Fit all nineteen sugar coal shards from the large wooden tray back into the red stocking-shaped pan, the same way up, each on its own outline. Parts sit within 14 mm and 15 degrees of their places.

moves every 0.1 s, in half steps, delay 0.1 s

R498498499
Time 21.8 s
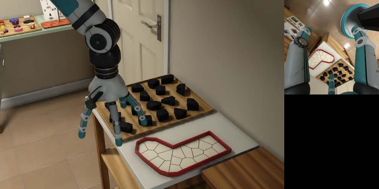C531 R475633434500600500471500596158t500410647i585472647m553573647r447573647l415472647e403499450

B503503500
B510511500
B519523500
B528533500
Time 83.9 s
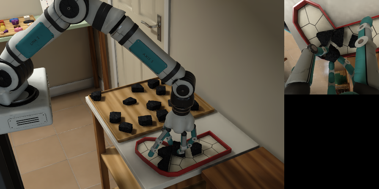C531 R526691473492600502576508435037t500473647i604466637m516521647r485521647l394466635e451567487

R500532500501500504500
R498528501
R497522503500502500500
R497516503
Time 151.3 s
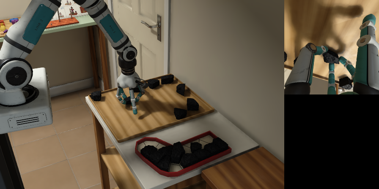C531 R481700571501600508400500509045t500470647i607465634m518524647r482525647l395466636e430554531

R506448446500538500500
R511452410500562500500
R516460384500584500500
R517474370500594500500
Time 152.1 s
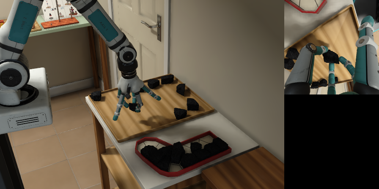C531 R487687528508600504464500593045t500470647i606466636m518524647r482525647l395466636e422544509

R518498366498598501500
R517498378498588501500
R516500399498572499500
R509500434498548499500
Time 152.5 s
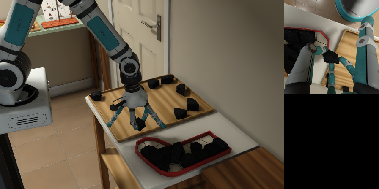C531 R491687501508600498532500595045t500470647i606466636m518524647r482525647l395466636e424545500

R505498466498526499500
R502498486
R499500496
hold
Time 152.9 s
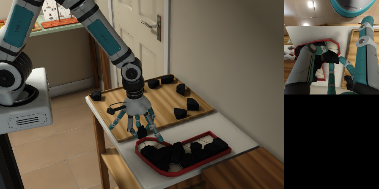C531 R493687494507600496548500588045t500470647i606466636m518524647r482525647l395466636e425545499

hold
hold
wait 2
R498498501
hold
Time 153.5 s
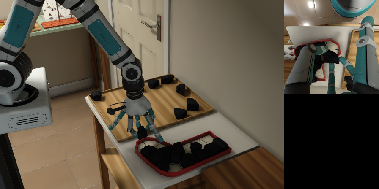C531 R493687494507600496548500588045t500470647i606466636m518524647r482525647l395466636e425545499

hold
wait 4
R497510497501500498500
R497524495503500497500
R499532496503500497500
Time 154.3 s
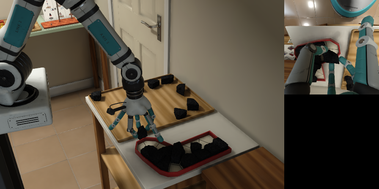C531 R492689494508600496548500588045t500470647i606466636m518524647r482525647l395466636e426546498

R499534498501500496500r501497499l496498497
R499534498
R499532498501502498500
R499526498
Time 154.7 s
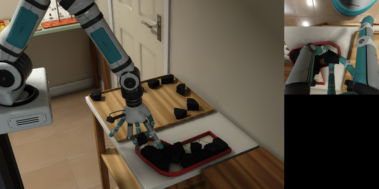C531 R493697494510599497548498588045t500470647i606466636m518524647r481525647l392465634e432549498

R499522498501500498500
R497516497
R494510498
R496504499
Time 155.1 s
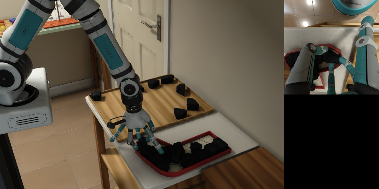C531 R492702493511599497548497588045t500470647i606466636m517524647r481524647l391465633e435551498

hold
hold
Rt500501500i502499499m500499500r501499500
R498498499t500501500i501500500m500500501r501500500
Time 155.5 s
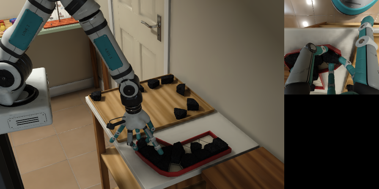C531 R492702494511599497548497588045t500470647i606466636m517524647r481524647l391465633e435551498

Rt500499500m500501500r500501500
R498494499m501501500r499501500
R498480499t500499500i499500501m501502500
R498466506500504500500t500498500m501502500r499501500
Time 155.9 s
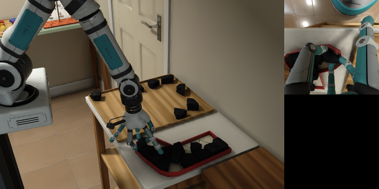C531 R492700494511599497548497588047t500469647i605466636m518525647r480525647l391465633e433550498

R502460525500518500500t500495500i503499497m503504500r498504500l498500499
R504462549500534500500t500492500i505498495m505507500r496506500l497499497
R507474568500546500500t500492500i506498495m505507500r496507500l497499497
R510488579499556502500i505498495l497499497
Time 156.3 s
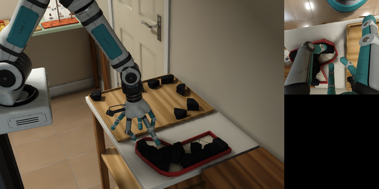C531 R493693503510599495567497574061t500461647i609465632m522531647r477530647l391465633e429547503

R511494584501560502500i503499497r499503499
R512496590502564501500i502499498r500501499
R512498596502570501500l496499496
R513500602502574501500
